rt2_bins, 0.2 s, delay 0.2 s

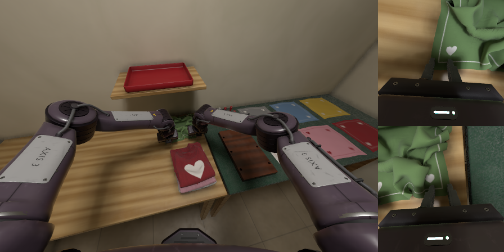R 677 -41 16, 39 8 -92, 20 -98 0, 28. L 628 129 16, 38 9 -92, 25 -97 1, 28. Base. Head 0 45. Camera 135 0 644, 70 0 -71, 0 -100 0

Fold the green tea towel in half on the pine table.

0 128 128 128 128 128 128 205 128 128 128 128 128 128 204 128 128 128 128 128
